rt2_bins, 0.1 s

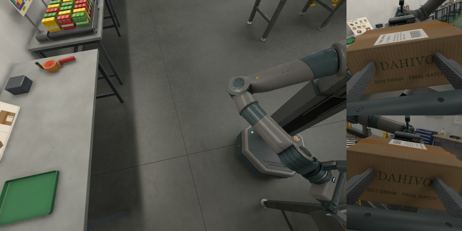R 528 -233 285, 49 86 -18, 87 -49 0, 128. L 636 -47 284, -49 -85 -18, -87 49 0, 128. Base. Camera 579 -806 840, -46 -13 -88, -18 98 -5

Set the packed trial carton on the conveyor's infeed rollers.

0 128 128 128 128 128 128 0 128 128 128 128 128 128 1 129 130 129
